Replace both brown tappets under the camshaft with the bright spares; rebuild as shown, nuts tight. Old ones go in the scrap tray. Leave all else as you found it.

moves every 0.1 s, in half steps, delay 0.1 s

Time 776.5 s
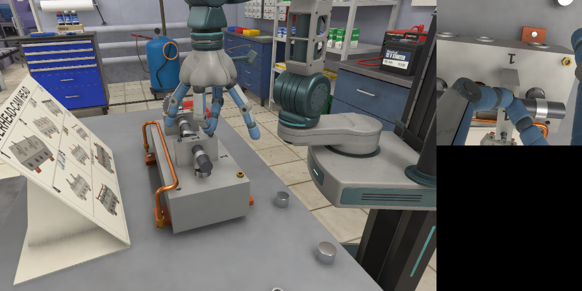C528 R494559383499600500476500403000t500492654i597500656m500507654r402500655e552489426

R500508500500376500500
R500508500502376500500
R500508500502376500500
R500508500502376500500
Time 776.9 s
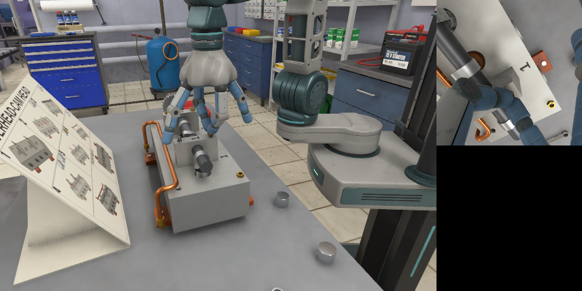C528 R494559383500600500561500421000t500492654i597500656m500507654r402500655e550489429

R500508500500376500500t500522484i503500499m500465469r498500499
R500506500500378500500t500509493i513500493m500481486r489500494
R500504500500430500500t500494502i521500487m500504500r483500490
R498502500500524500500t500488504i518500488m500513504r479500487
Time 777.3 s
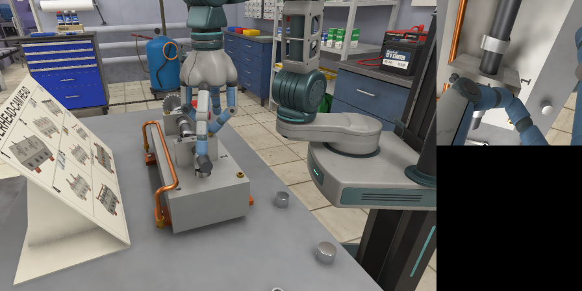C528 R494559383500600500600500494000t500492653i604500653m500506654r396500652e548489430

R498500500500594500500i512500491m500514504r483500487
R500500500500620500500t500492503i508500493m500512504
R500500500500624500500i506500494
R500500500500622500500m500501500
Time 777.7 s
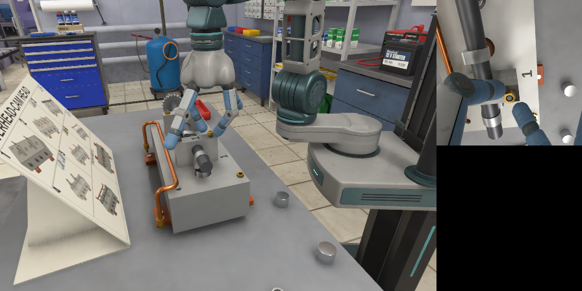C528 R494559383500600500576500435020t500481657i621500641m500519657r377500639e549489430

R500500500500622500500
R500500500500622500500m500499500
R500500500500622500500i500500501
R500500500498620498500
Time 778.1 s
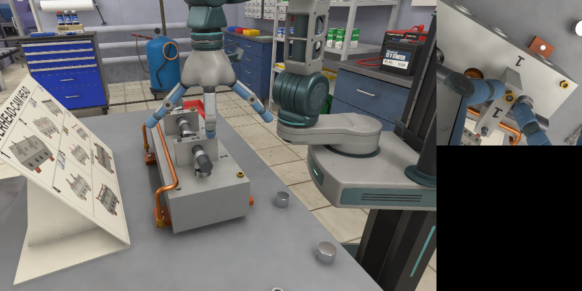C528 R494559383499600500496500400020t500480658i624500638m500520657r376500638e551489427

R500500500498620500500i501500500
R500500500500622500500
R500500500500622498500
R500500500500622498500
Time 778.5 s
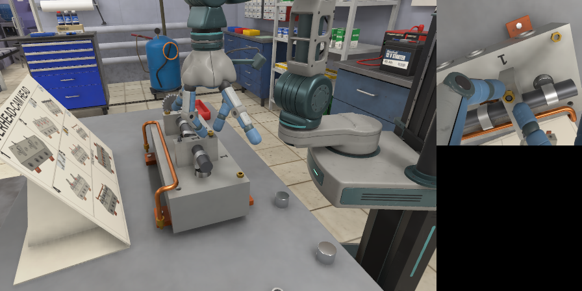C528 R494559383500600500419500441020t500480658i624500638m500519657r376500638e553489424

R500500500500622500500
R502500500500620500500
R500500500500620500500
R500500502500622500500
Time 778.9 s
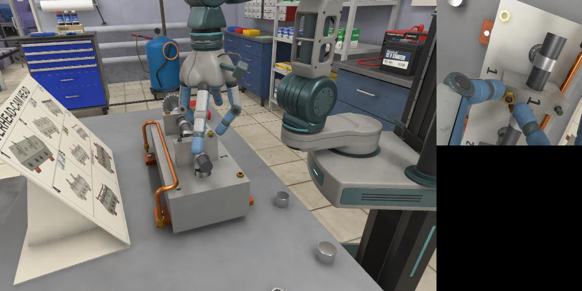C528 R494559383500600500403500526020t500480658i625500638m500519657r376500638e556489420

R500500500500622500500
R500500500500620500500
R500502500500620500500e509500483
R500504500500622500500
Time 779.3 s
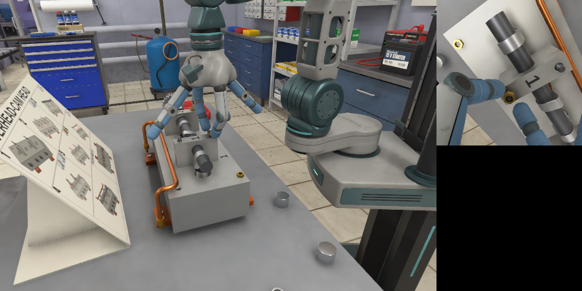C528 R494559383500600500450500586020t500480658i625500638m500519657r376500638e558489415

R500504500500622500500t500505500m500495500
R500502500500620500500
R500500500500594500500t500505500m500495500
R500500500500548502500t500506500m500495500
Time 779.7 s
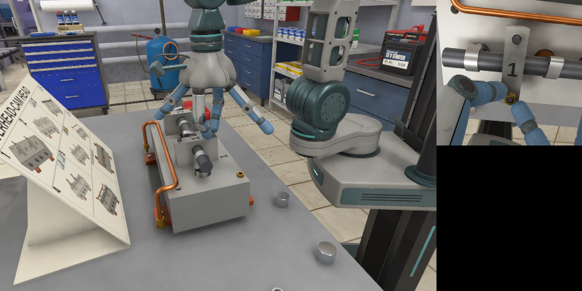C528 R494560383500600500544500590012t500484658i625500638m500516658r376500638e560489410

R500500500m500499500
Rt500506497i499500501m500490495
Rt500518488i496500503m500471481r503500502
R500500500500490500500t500528478i493500506m500457464r506500505
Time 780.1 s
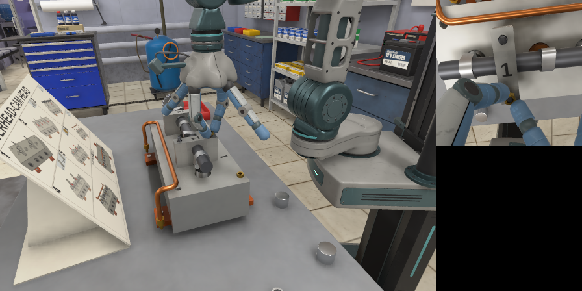C528 R494560383499600500555500584008t500487658i624500638m500515658r376500638e561489409

R500502500500450500500t500530476i493500506m500454458r507500506
R500508500502406498500t500523482i493500505m500463466r507500505
R500508500502382500500t500524481i493500505m500462465r507500505
R500508500500376500500i493500505r507500505
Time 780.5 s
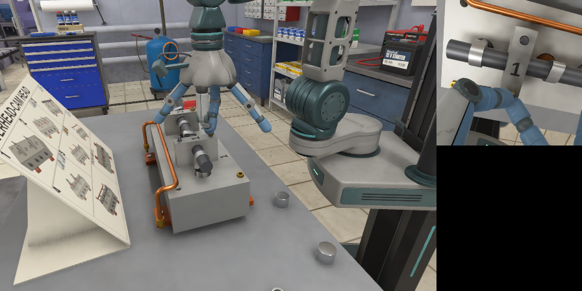C528 R494559383500600500513500599000t500493653i616500645m500507654r384500645e560489411

R500508500500376498500i493500505r507500505
R498508500500376498500i493500505r507500505
R498508500500376500500i493500504r507500504
R498508500500376500500i493500504r507500504
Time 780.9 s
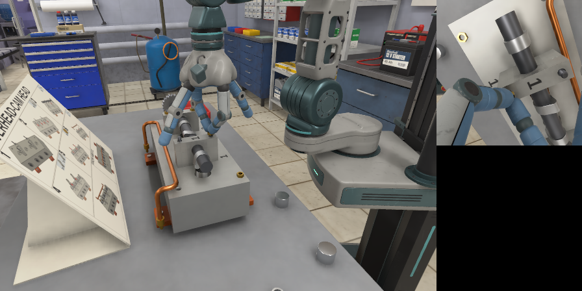C528 R494559383500600500430500572000t500493653i608500651m500507654r392500651e558489416

R498510500500376498500i494500503r507500504
R498510498500376498500i494500503r507500503
R500510498500376500500
R500510498502376500500i496500502r503500501
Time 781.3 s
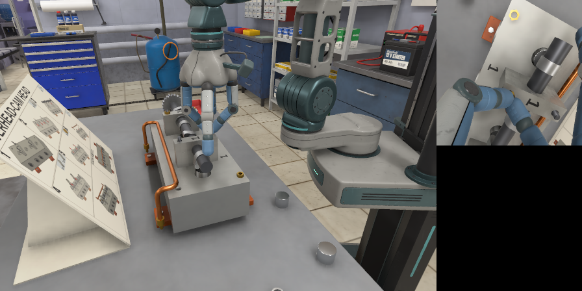C528 R494559383500600500400500490000t500493653i600500654m500507654r401500655e555489421

R500510498502376500500
R500510498502376498500
R500510498500376498500
R500510498500376500500
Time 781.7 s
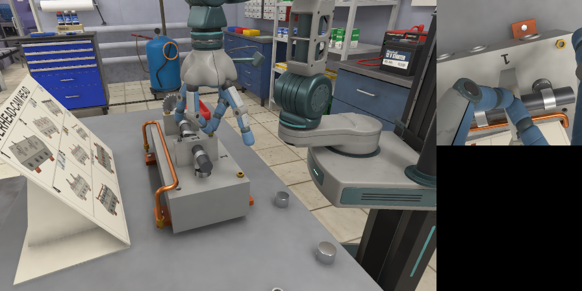C528 R494559383500600500445500416000t500493653i598500656m500507654r402500655e553489425

R500510498500376500500
R500510498502376500500
R500510498502376500500
R500510498500376500500
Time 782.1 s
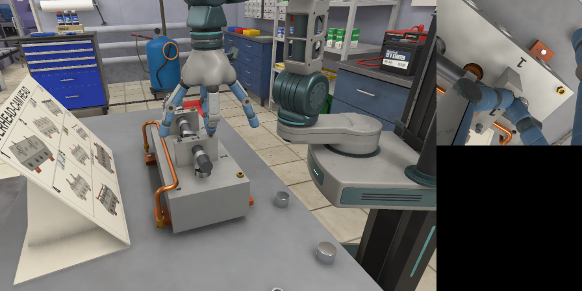C528 R494559383500600500531500405000t500493653i598500656m500507654r402500655e551489428

R500510498500376500500
R500510498500376500500m500463465
R500508498502376500500t500517488i507500497m500472477r493500497
R500506500500392500500t500501498i517500490m500493494r483500490
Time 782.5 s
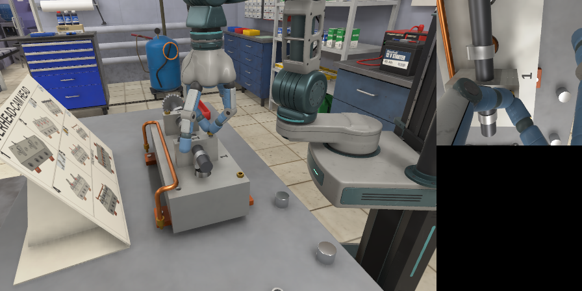C528 R494559383500600500594500465000t500493653i598500656m500507654r402500655e549489430

R500498500500470500500t500489504i520500487m500510503r479500487
R500490500500556500500t500488504i516500489m500513504r481500487
R500490498500600500500i513500490m500512504r488500491
R500496500500608500500r494500494
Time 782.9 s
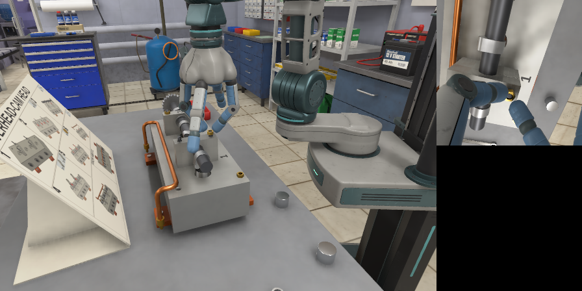C528 R494558383500600500595500468014t500483657i618500643m500516656r380500642e548489430

R500500502500608500500
R500500500500608500500
R500502500500608500500
R500504500500608500500t500504500m500495500
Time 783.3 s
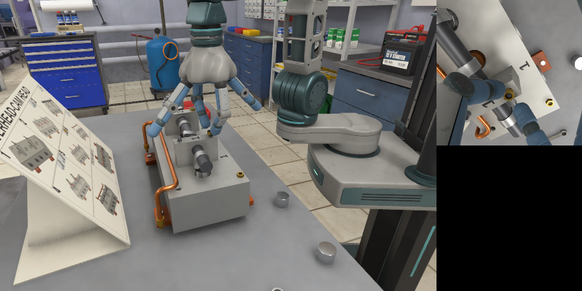C528 R494558383500600500543500410020t500481657i624500639m500520657r376500639e550489428

R500502500500608500500
R500500500500600500500t500505500m500495500
R500500500500564500500t500505500m500495500
Rt500505500m500495500
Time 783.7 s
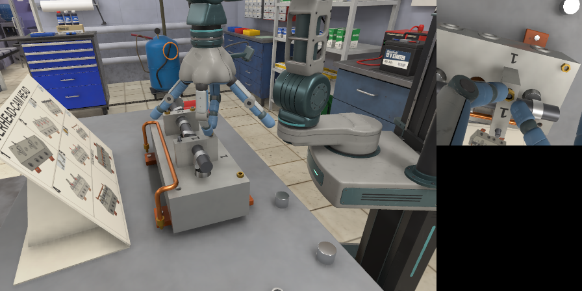C528 R494558383500600500471500404011t500485657i624500638m500515658r376500638e552489426

Rt500505500m500495500
Rt500505500m500495500
Rt500505500m500495500
Rt500506497m500489495
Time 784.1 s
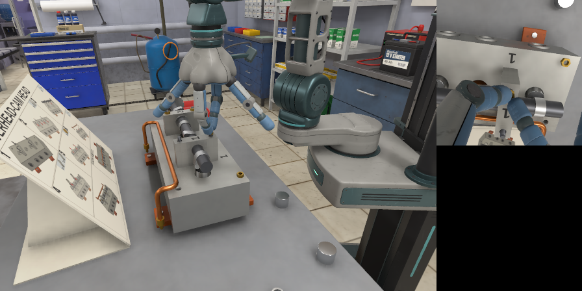C528 R494558383500600500467500406000t500491658i624500638m500510658r376500638e552489426

Rt500519488i497500502m500471480r503500502
R500502500500474500500t500529477i494500505m500457461r506500505
R500500500500426500500t500532474i493500506m500455456r507500506
R500500500500392500500t500531475i493500505r507500505
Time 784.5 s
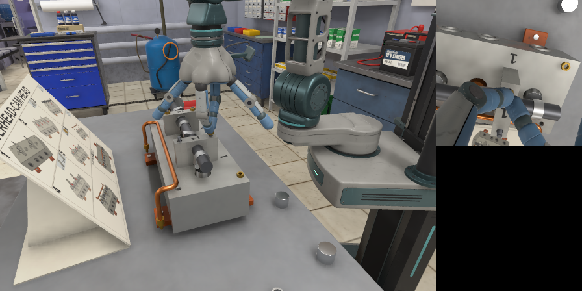C528 R494558383500600500481500402000t500494656i620500642m500507657r380500642e552489426

R500500498500380500500i493500505r507500505
R500500498500380500500i493500505r507500505
R500498500500380500500i493500505r507500505
R500498500500378500500i493500505r507500505
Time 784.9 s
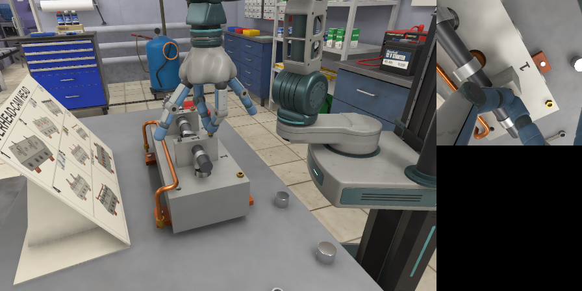C528 R494558383500600500563500422000t500494656i612500648m500507657r388500648e550489428

R500498500500378500500i493500504r507500504
R500498500500406500500i493500504r507500504
R500494500500454500500i494500504r506500504
R500488500i494500503r506500503
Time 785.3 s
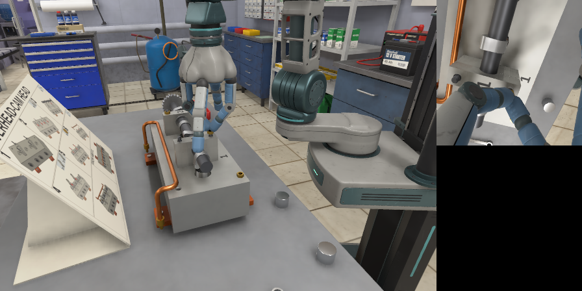C528 R494557383500600500599500486000t500494656i604500653m500507657r396500653e548489430

R500482500r504500502
R500482500i499500500r501500500
Ri498500501r502500500
Rr502500501
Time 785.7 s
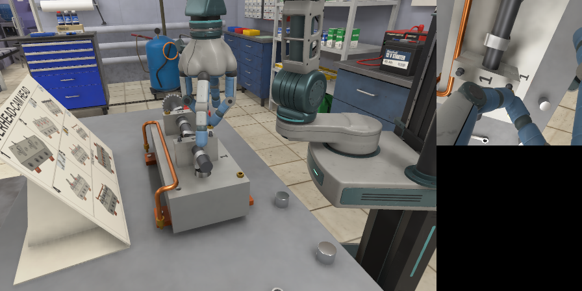C528 R494554383500600500599500488000t500494656i599500655m500507657r401500655e548489430

hold
hold
R501500512500546500500
R504500526500592500500
R504500532500612500500
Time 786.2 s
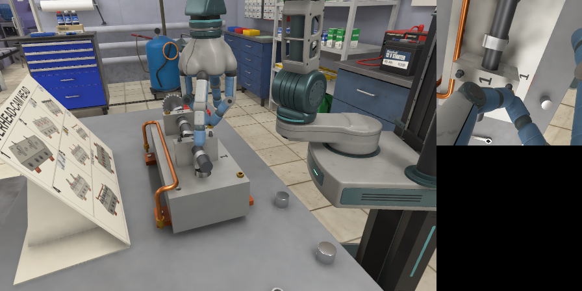C528 R494554384500600500597500475000t500494656i597500656m500507657r403500656e549489430

R504500532500612500500
R504500532500612500500
R504500532500614500500
R504500532500614500500
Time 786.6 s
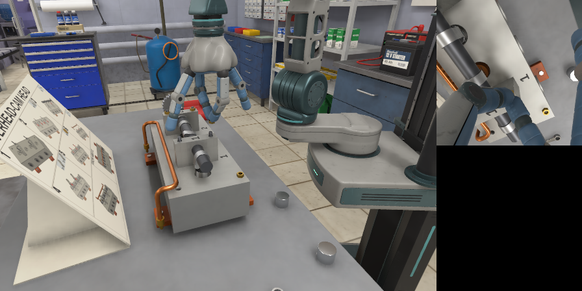C528 R495554391500600500548500412000t500494656i597500656m500507657r403500656e554489433

R504500530500614500500
R504500530500612498500
R504502532500612498500e516502503
R502506530500612500500
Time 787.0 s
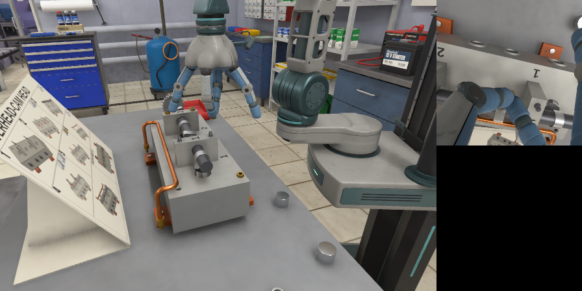C528 R496554397500600500467500406000t500494656i597500656m500507657r403500656e558489433

R504514526500608500500
R503528518500588498500
R501542512500564500500
R500560506500534500500
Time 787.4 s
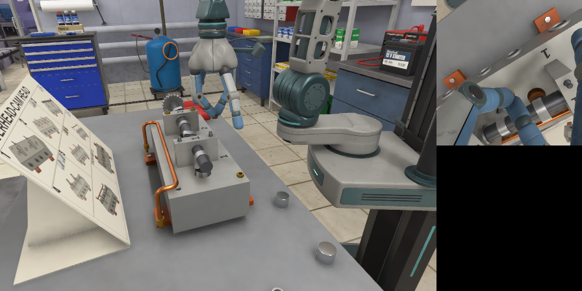C528 R496557402500600500411500454000t500494656i597500656m500507657r403500656e562490433

R500570502
R500562502
R500544502500500500500m500456457
R500522500t500521484i507500496m500466471r493500496
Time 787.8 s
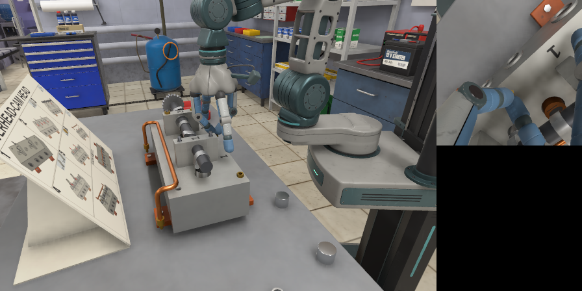C528 R496569403500600500405500469000t500494656i597500656m500507657r403500656e560489432

Rt500502495i518500489m500490491r482500489
Rt500488501i518500489m500510500r482500489
Rt500488502i514500490m500513501r486500490
Ri513500490r488500491
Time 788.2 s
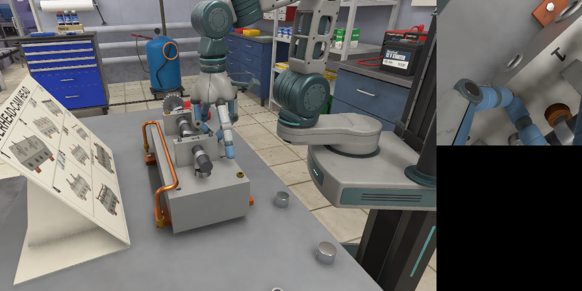C528 R496574403500600500405500469000t500491655i611500648m500507655r389500648e560489432

Rr491500492
hold
Rt500499500r497500497
hold
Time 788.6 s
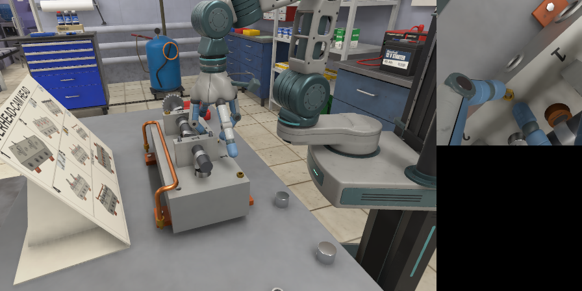C528 R496573403500600500405500469019t500481658i623500639m500519657r378500639e560489432

hold
R500468500
R500438500
R500426500500502502500
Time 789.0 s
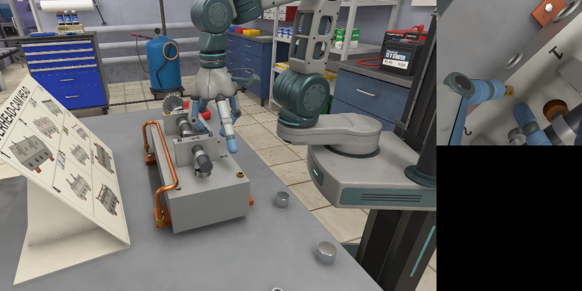C528 R496569403500600500405500469020t500480658i624500638m500519657r376500638e560489432

R500432502500508500500
R494450508500530498500
R485468519500556500500
R476484529500582500500
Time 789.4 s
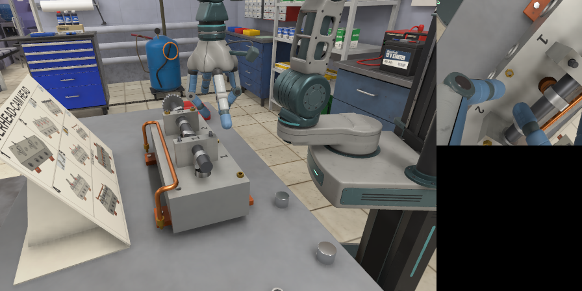C528 R495557405500600500401500484020t500480658i624500638m500519657r376500638e563490432

R470494538500598500500
R465500546500608498500
R463500548500612500500
R465500548500610500500
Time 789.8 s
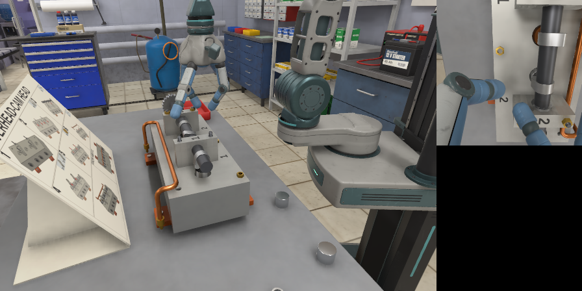C528 R489555413500600500416501554020t500480658i624500638m500519657r376500638e560489428

R467502544500602500500
R470506538500574502500
R478512529500544502500
R487520517
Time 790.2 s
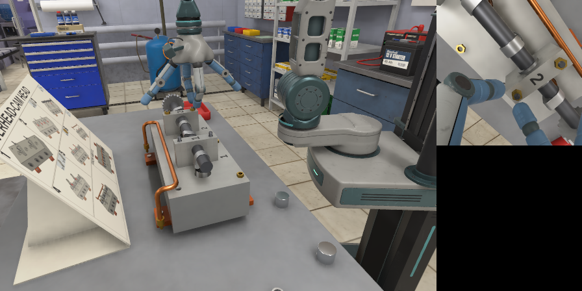C528 R482556422500600499464501593020t500480658i624500638m500519657r376500638e554489426

R494528508502504500500t500505500m500495500
R498522502
Rt500505500m500495500
Rt500505500m500495500
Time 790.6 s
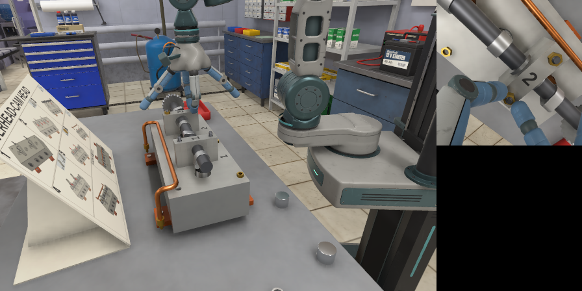C528 R481561423500600500469500595012t500484658i624500638m500516658r376500638e553489426

Rt500506500m500495500
Rt500506496m500490495r501500501
Rt500518488i497500503m500472481r503500503
Rt500528478i494500506m500458463r505500504
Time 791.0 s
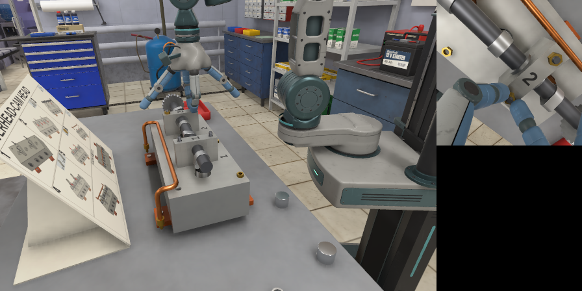C528 R481560423500600500469500595007t500487657i624500638m500514658r376500638e553489426

Rt500529478i493500506m500457461r507500505
Rt500530478i492500506m500457461r507500505
Rt500530477i493500506m500457460r507500505
Ri493500505r506500504
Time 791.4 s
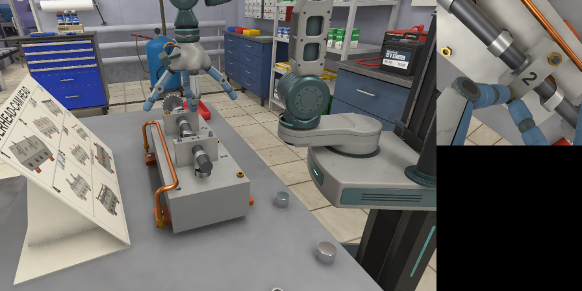C528 R481560423500600500469500595005t500488656i616500645m500512657r384500644e553489426

Ri493500505r506500504
Ri494500504r505500504
Rt500527480i498500501m500460465r502500502
Rt500515490i506500496m500476482r495500497
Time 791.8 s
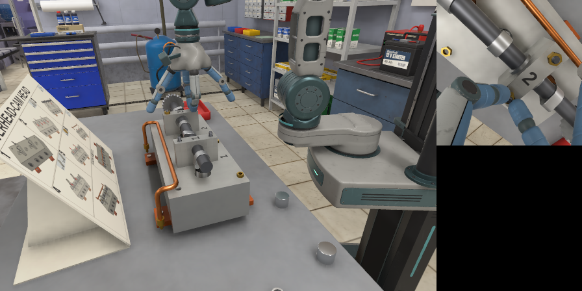C528 R481560423500600500469500595005t500488656i608500651m500512657r390500648e553489426

Rt500499499i514500489m500498497r490500493
Rt500493501i515500488m500507501r490500492
Rt500491502m500509502r492500494
Rt500492502m500509502r494500495
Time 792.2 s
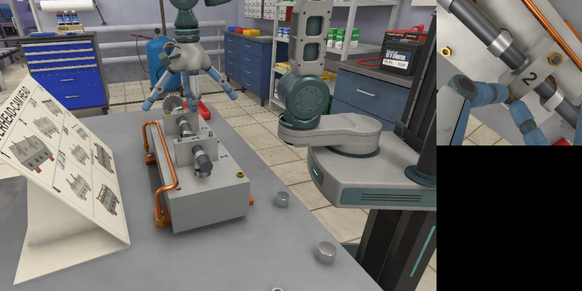C528 R481561423500600500469500595012t500484656i621500641m500515656r381500642e553489426

Rt500497501m500504501
Rt500501500m500501500
R500496500m500499500r499500499
R500492500
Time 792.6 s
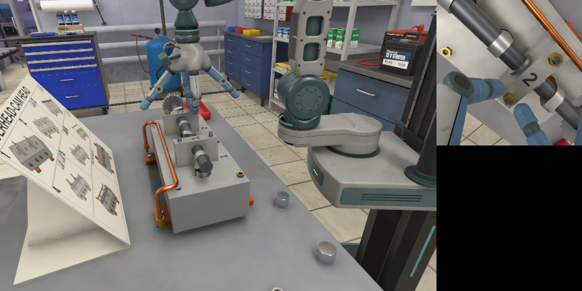C528 R481561423500600500469500595022t500480658i624500638m500521658r377500639e553489426

Rm500499500
Rm500499500
R500502500
R500504500
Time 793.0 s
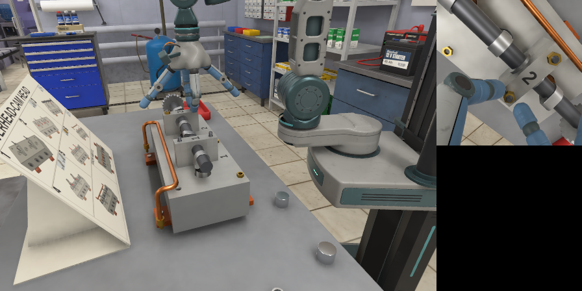C528 R481560423500600500469500595020t500481657i624500638m500520658r376500638e553489426

R500504500
hold
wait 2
Rt500505500m500495500
hold
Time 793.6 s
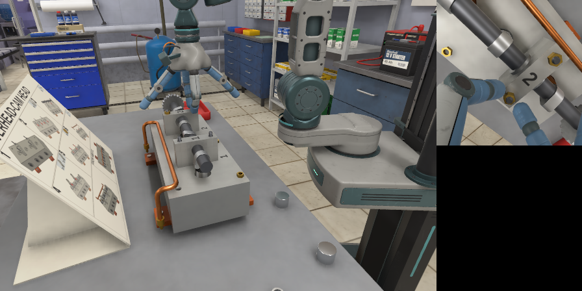C528 R481560423500600500469500595020t500481657i624500638m500519658r376500638e553489426

Rt500505500m500494500
Rt500505500m500494500
Rt500505500m500499500
Rt500506497m500490495
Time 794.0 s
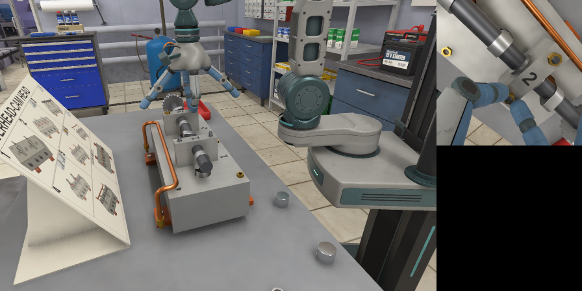C528 R481560423500600500469500595009t500486658i624500638m500515659r376500638e553489426

R500502500t500518488i497500503m500471480r503500503
Rt500528478i494500505m500457463r506500505
Rt500528478i493500506m500457462r507500506
Rt500523483i493500506m500464468r507500505
Rt500523482i493500505m500464467r507500505
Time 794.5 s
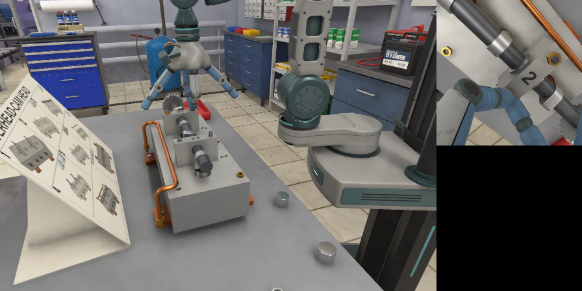C528 R481560423500600500469500595000t500493654i619500642m500507654r381500642e553489426

Rt500524481i493500505m500463466r507500505
Rt500525481i493500505m500462465r507500505
R500504500500494500500i493500505m500462464r507500505
R500504500500456500500i493500505r507500504
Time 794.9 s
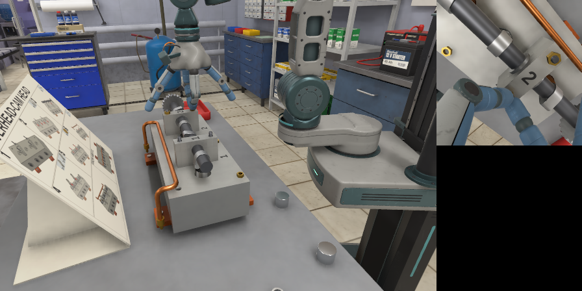C528 R481560423500600500469500595000t500493654i611500648m500507654r389500648e553489426

R500504500500412500500i496500503r507500504
R500504500500392498500i499500500r508500504
R500504500500388498500i503500498r507500504
R500504500500386500500
